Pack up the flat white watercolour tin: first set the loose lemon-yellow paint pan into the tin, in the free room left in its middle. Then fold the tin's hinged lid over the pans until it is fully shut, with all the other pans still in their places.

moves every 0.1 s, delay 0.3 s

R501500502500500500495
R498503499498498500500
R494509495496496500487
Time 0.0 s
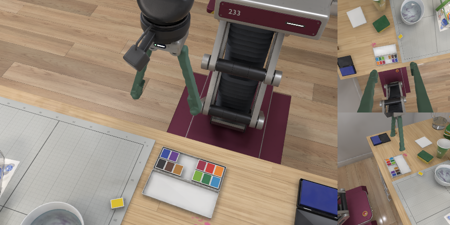C553 R498623345500600500406500534096e531513418

R487518491494493500500
R482526485491489501490
R480531482489487501500
R479532482488487501490
R479532483488487501500
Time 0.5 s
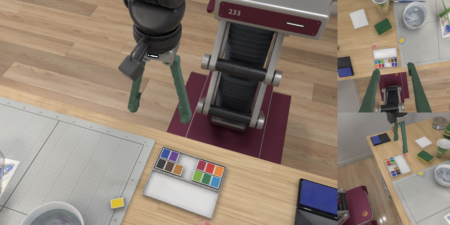C553 R494629341500600493403502526077e528515417

R481530484488487501490
R483529485487487500500
R483529486487486500500
R483530487489489501500
R484532487493493501495
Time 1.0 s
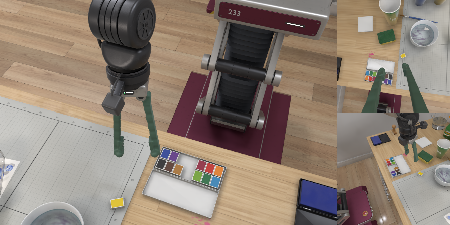C553 R483647331502596474400503500052e512527416

R485534487496496500500
R486534488496497500500
R488530492496497501500
R492522495497498501500
R497512497498499500500
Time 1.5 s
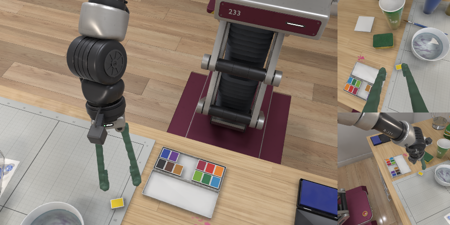C553 R474665323507592462401501485047e496546417

hold
R500499502
hold
hold
hold
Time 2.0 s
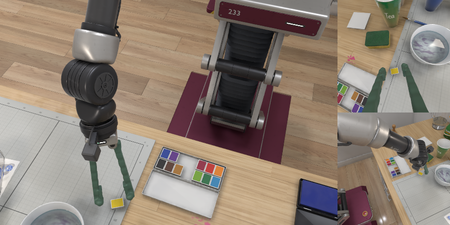C553 R470674321508591459402501481047e491558415

hold
R502497502
hold
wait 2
R500506502500500500497
R500513502
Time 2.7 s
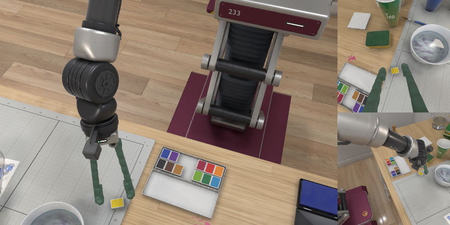C553 R471673321508591459402500482047e491557416

R501517502
R501517502500499501500
R501513502
R501509502
R501504501499500500497
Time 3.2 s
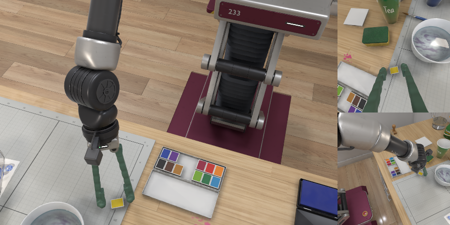C553 R470679321508591459402500481044e491561415

hold
hold
R500499501500500500482
hold
hold
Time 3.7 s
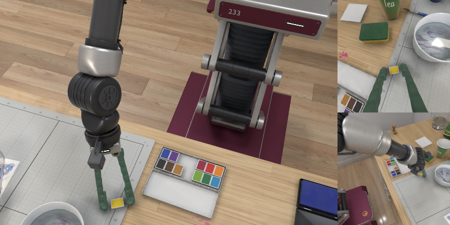C553 R471683321508591458402500481041e490564414

hold
hold
hold
R503491503500505500500
R507482504500509500500
R512477506500514500500
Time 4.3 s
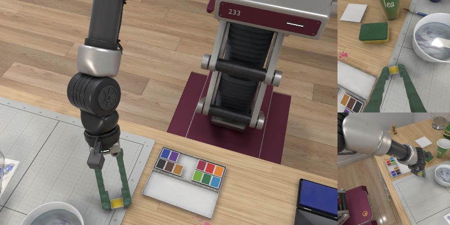C553 R470683321508591459402500481027e490564414

R515478509500520500500
R517483510501526500500
R516490509501529500500
R517495510501531500500
R518497512501531501500
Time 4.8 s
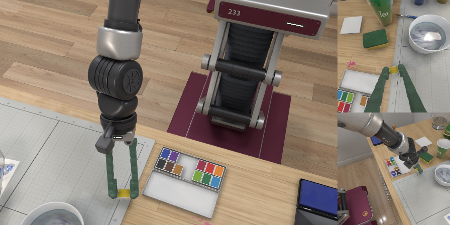C553 R476674324497590457400500507027e498550412

R519497513501532501500
R520498513501532501500
R520499513501532501500
R520500513501531501500
R522500513501532500500
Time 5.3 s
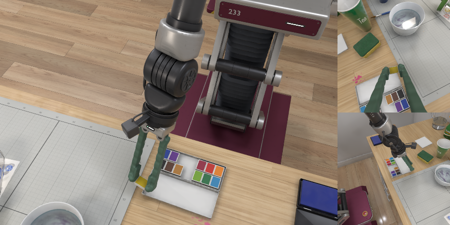C553 R486672329475591466421500561027e527537396

R522500513501532501500
R521500513501532501500
R520500512501532501500
R519501512500532501500
R518502511500530501500
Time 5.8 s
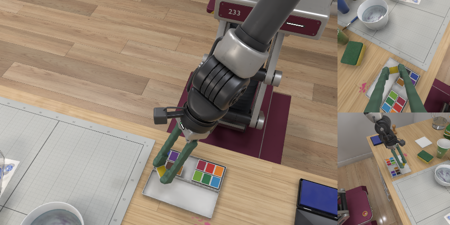C553 R497671336460591486468500595027e565541383

R519503512500527500500
R520505513501523500500
R517507511500517500500
R512508507500511500500
R506505505500506500500
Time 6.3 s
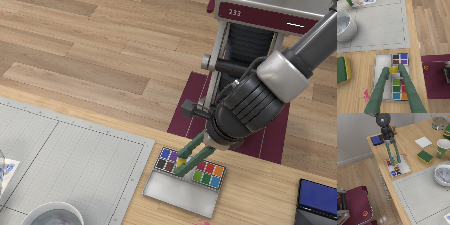C553 R507673341459591510522500597027e592557378

hold
hold
hold
hold
hold
R501504502
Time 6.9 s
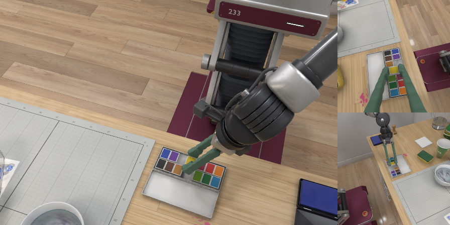C553 R512676344461591516537500593027e597563377

R501510503
R501512503499499500500
R501510502
R501509502
R500508501
R500505501
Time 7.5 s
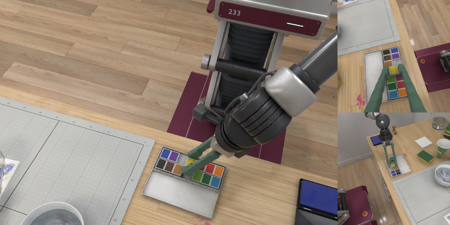C553 R512679344460591515536500593027e596565377

R500501501500500500510
R500499501500500500505
hold
hold
hold
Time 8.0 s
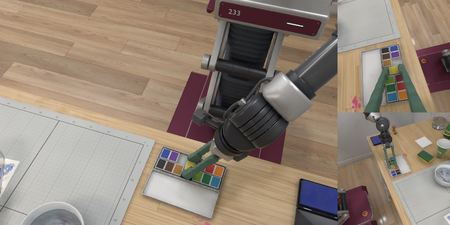C553 R512683344460591515536500593027e596567376

hold
R501492501
R500486500500500500497
R497485494501500501500
R493489486503500503493
R489495475504500505500
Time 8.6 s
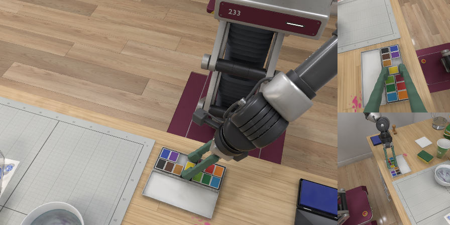C553 R512682344460591515536500593032e596567376

R485500467505500507494
R484501465506500507500
R485501468505499507500
R489500476504499506500
R493499486502499504500
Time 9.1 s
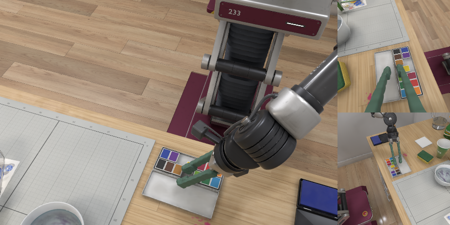C553 R507678333455587521536496593016e594576374

R496499494
R498498500499500500497
hold
hold
hold
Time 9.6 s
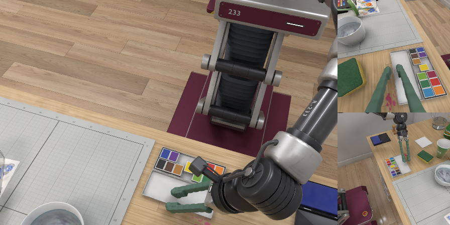C553 R501679321447581527536492593016e585589371

hold
R501503501
R501508501
R500511501500500501500
R500509502
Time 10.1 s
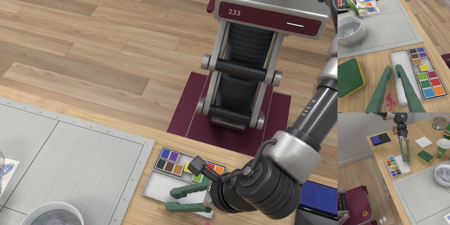C553 R501679321448581527536493593013e585589371

R501505502
hold
hold
R501500502500500500495
hold
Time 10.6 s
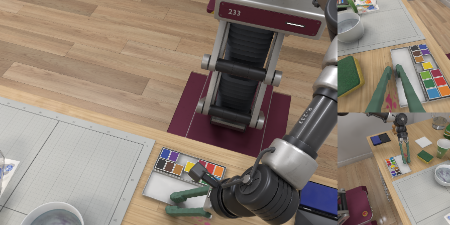C553 R501683321447580527536493593013e584593371

hold
hold
R500500503500500499494
hold
hold
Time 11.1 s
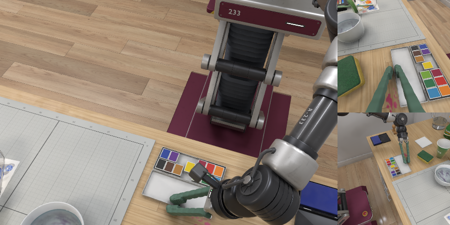C553 R501683321447580527536493593006e584593371

hold
hold
hold
R501497502497500501500
R501494501495500502500
R501491501493500503500
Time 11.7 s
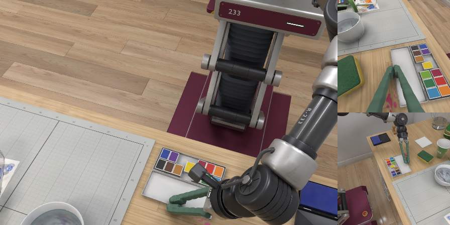C553 R501683321447581527536493593000e583593371

R500489502490500504500e508504501
R501488503487500505500
R502487504484500506500
R502486505483500507500
R502487507483500507500
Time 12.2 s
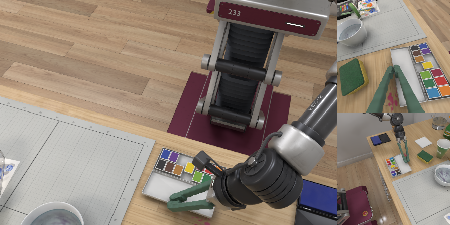C553 R502680321443581516536507593000e591589372

R503488507483500507500
R503489507483500506500
R502489507483500506500
R502490508483500506500
R503491509483500507500
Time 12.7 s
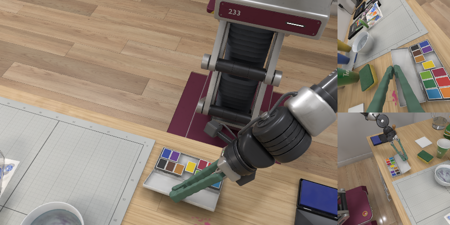C553 R503674323433574490532541585000e608580378

R503492509483501507500
R503493510483501506500
R502493510483500506500
R502494511482500506500
R502495511483500507500
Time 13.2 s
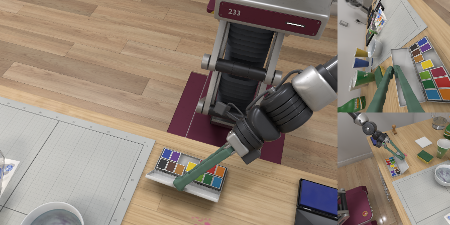C553 R505670327425558469525570567000e616575382

R503496512483500507500
R503496512483500506500
R503498512483501506500e509541503
R503499512483501506500e511545506
R504500512483500507500
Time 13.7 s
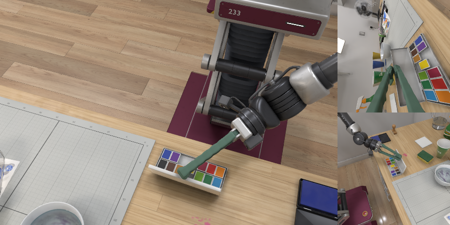C553 R507667332419534452515591540000e620580384

R504500512483500506500
R503502512483500506500
R503502512484500506516
R502502508490500503500
hold
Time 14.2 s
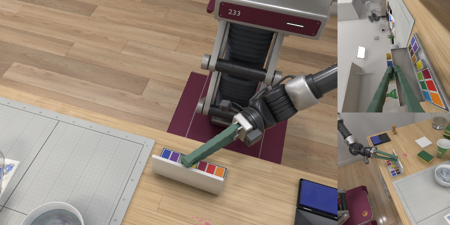C553 R508667338416507446503600509000e627600389

hold
R501499500502501499500
R500498499508500497500
R499498498514500495500
R499498499516500494500
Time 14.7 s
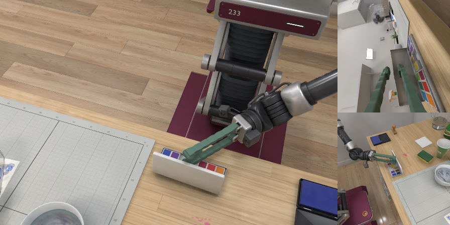C553 R509667340416497446498600497022e628610391

R499499499517500493500e489469489
R499500499518500493500
R499500500517500494500
R499501500517500494500
R499501500517501494500
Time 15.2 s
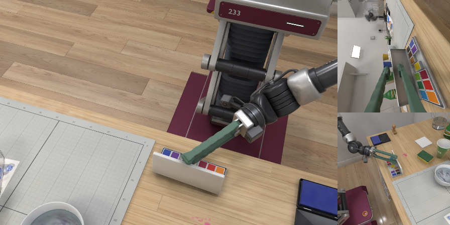C553 R509667339417520448509597523022e628595388

R500501501517501493500
R501503501518500493500
R500503502518500493500
R500503503517500493500
R502503507517500493500
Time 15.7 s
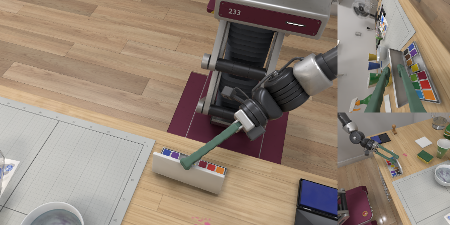C553 R509668338421545459520583553022e622576385

R503504511517500493500
R504505513518500493500
R505506515518500494507
R504506513515500495500
R503507511512501495512
